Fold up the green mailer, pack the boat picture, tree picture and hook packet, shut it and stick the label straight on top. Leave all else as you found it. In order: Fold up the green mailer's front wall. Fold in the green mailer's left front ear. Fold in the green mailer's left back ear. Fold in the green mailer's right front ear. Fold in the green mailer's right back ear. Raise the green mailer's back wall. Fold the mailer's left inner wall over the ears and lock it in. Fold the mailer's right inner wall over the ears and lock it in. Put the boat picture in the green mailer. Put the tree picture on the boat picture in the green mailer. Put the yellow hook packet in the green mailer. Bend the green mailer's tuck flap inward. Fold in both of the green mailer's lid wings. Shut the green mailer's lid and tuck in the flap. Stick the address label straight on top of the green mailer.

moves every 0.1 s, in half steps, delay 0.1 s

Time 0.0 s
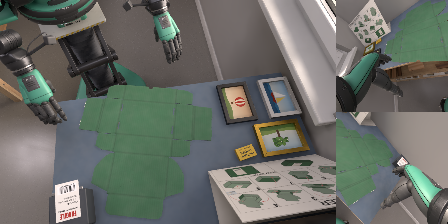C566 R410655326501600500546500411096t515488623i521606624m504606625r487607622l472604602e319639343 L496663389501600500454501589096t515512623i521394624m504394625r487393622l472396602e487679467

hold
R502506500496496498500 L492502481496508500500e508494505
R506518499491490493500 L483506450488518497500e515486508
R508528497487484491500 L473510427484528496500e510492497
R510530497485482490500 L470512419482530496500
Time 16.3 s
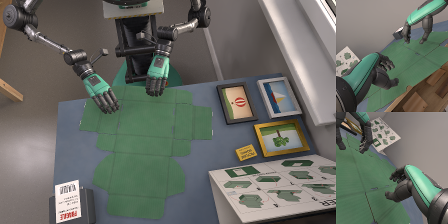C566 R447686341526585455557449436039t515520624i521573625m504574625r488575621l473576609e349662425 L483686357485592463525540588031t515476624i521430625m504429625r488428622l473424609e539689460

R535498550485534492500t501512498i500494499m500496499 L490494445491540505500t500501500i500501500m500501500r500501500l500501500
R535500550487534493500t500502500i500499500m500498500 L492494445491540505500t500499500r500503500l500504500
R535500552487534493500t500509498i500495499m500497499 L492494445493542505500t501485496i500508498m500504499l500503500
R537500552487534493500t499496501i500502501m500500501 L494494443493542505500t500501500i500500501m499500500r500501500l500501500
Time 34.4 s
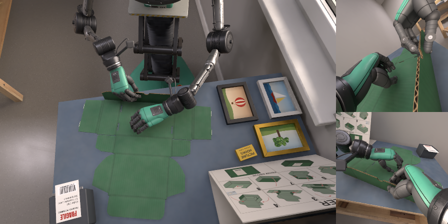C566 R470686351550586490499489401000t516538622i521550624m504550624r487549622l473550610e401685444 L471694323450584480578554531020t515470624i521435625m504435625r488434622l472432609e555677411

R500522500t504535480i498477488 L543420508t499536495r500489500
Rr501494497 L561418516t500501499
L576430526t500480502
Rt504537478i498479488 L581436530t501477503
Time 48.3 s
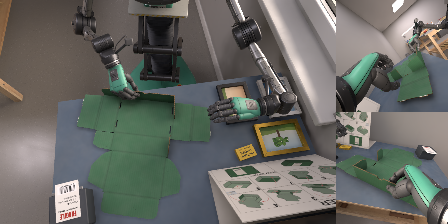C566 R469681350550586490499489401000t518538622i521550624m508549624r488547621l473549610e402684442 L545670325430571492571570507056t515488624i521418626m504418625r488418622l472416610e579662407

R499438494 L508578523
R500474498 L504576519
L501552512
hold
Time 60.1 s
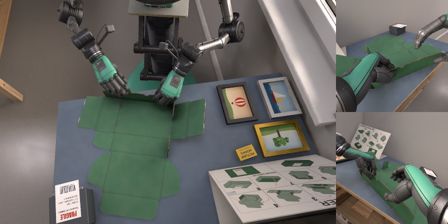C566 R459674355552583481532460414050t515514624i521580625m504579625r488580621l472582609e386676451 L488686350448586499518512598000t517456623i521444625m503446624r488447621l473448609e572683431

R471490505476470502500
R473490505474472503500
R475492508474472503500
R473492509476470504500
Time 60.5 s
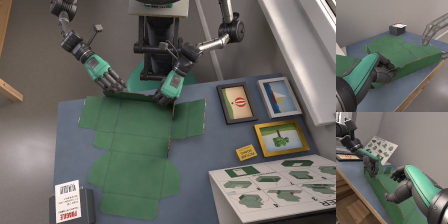C566 R454671356554581477546448428050t515514624i521580625m504579625r488580621l472582609e380671455 L488686350448586499518512598000t517456623i521444625m503446624r488447621l473448609e572683431

R473490511476470502500
R475492511476472502500
R477498512476474502500
R479510510480476502500
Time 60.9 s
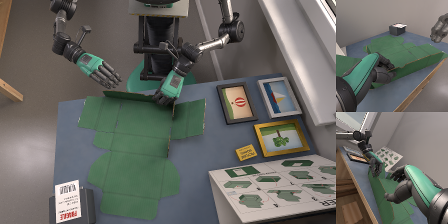C566 R449669359557577473559438449050t515514624i521580625m504579625r488580621l472582609e380672457 L488686350448586499518512598000t517456623i521444625m503446624r488447621l473448609e572683431

R483530508484482502500
R490552503490488501500
R496570500
R498564496
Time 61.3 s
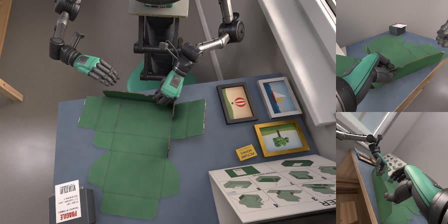C566 R445674362560574470567433468050t515514624i521580625m504579625r488580621l472582609e383675459 L488686350448586499518512598000t517456623i521444625m503446624r488447621l473448609e572683431

R500538496
hold
hold
hold
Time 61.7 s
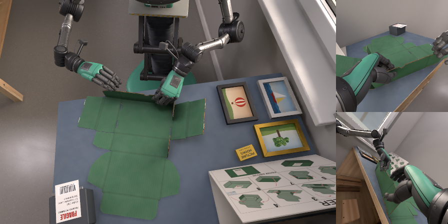C566 R445682362561574471567433468050t515514624i521580625m504579625r488580621l472582609e385678461 L488686350448586499518512598000t517456623i521444625m503446624r488447621l473448609e572683431

hold
hold
R499502494
R499502492
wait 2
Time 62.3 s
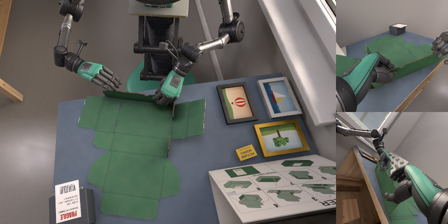C566 R445682361561574471567433468050t515514624i521580625m504579625r488580621l472582609e385677461 L488686350448586499518512598000t517456623i521444625m503446624r488447621l473448609e572683431

hold
R492504477
R484504458500498500500
R485502446500496500500
R492498445502494500500
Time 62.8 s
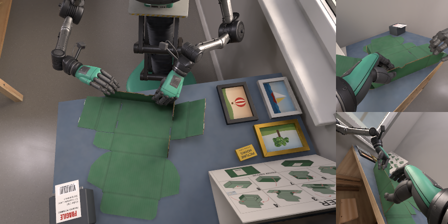C566 R444682358561574471567433469050t515514624i521580625m504579625r488580621l472582609e386678457 L488686350448586499518513598000t517456623i521444625m503446624r488447621l473448609e572683431

R503498446502492500500
R511498447500492500500
R523500450500492502500
R531500455500492502500
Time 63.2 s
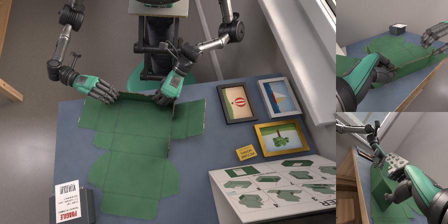C566 R445682347563574475569433472052t516513624i521580625m504579625r488580621l472582609e389677445 L488686350448586499518513598000t517456623i521444625m503446624r488447621l473448609e572683431

R540500464500492500500t498502500
R545498472500494500500t498503500
R548498483502494502500
R549498491502492504500t499504500
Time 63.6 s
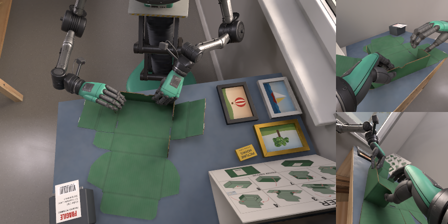C566 R453681341563575479571433476052t515512625i521580625m504579625r488580621l472582609e393676435 L488686350448586499518512598000t517456623i521444625m503446624r488447621l473448609e572683431

R550498501501492506500 L498526498
R551500509501492506500
R546500519501492506500t501504499
R540502522502492504500e498500502
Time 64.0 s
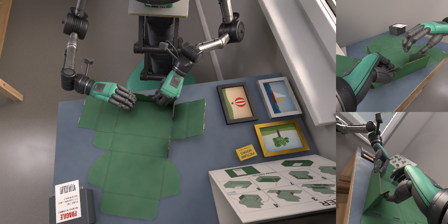C566 R463681343561577483575437480050t513514625i521580625m504579625r488580621l472582609e396676431 L488686350448586499518512598000t517456623i521444625m503446624r488447621l473448609e572683431

R528502519
R515502512502498502500
Rt502500500
Rt502500501
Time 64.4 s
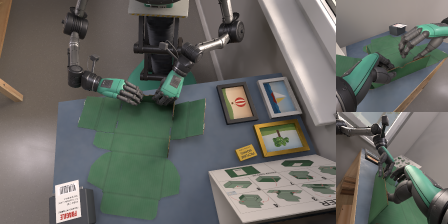C566 R468680347560579486577439482048t514517624i521580625m504579625r488580621l472582609e396676432 L488686350448586499518512598000t517456623i521444625m503446624r488447621l473448609e572683431

Rt502499501
R500502498
Rt502499500
hold
